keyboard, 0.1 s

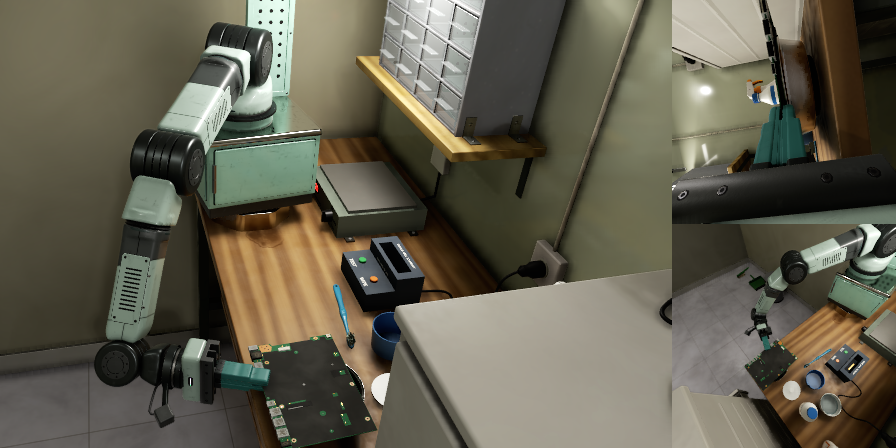R -41 765 727, 100 0 -9, 0 100 0, 1. Camera 1591, 5 53 84, 99 -10 0

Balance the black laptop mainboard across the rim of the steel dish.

> z30
